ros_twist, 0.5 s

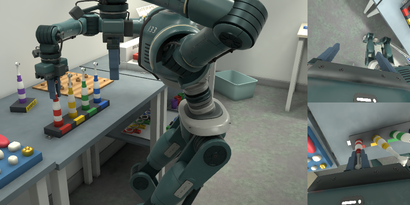R 459 49 946, 0 0 -100, -51 -86 0, 13. L 233 345 1138, 0 0 -100, 0 -100 0, 110. Base. Camera 199 1117 1381, -7 -91 -40, -100 8 1

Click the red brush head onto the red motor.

right_twist: {linear: {x: 0.000, y: 0.000, z: -0.002}, angular: {x: 0.00, y: 0.00, z: 0.00}}
right_gripper: {position: 0.023}
left_twist: {linear: {x: 0.000, y: 0.000, z: 0.000}, angular: {x: 0.00, y: 0.00, z: 0.00}}
left_gripper: {position: 0.110}
cmd_vel: {linear: {x: 0.000, y: 0.000}, angular: {z: 0.000}}
